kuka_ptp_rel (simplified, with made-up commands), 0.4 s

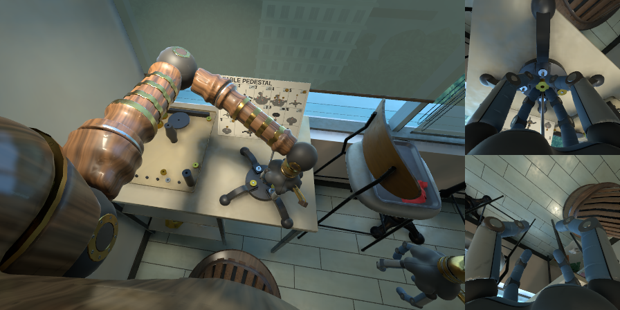R joints 107 89 -128 135 60 -65 -55, 304 -500 933, 0 0 -100, 0 100 0, 80, tips 0 -50 179, 50 0 179, 0 50 179, -50 0 179. L joints 15 83 -113 119 68 -81 107, 471 -38 967, 12 11 -99, -99 4 -11, 22, tips 0 21 178, 21 0 179, 0 -20 178, -20 0 178. Torso joints 470. Base. Camera 101 18 1702, 52 17 -84, 31 -95 0

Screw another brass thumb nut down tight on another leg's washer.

R: PTP_REL {A1 0.04, A2 0.00, A3 -0.03, A4 -0.03, A5 0.00, A6 0.05, A7 -0.06}
R: GRIP(79.4)
L: PTP_REL {A1 0.29, A2 -1.30, A3 -0.94, A4 -0.88, A5 -1.14, A6 0.96, A7 -0.54}
L: GRIP(7.0)
L: SET_middle({middle_x 0.2, middle_y -0.6, middle_z 1.3})
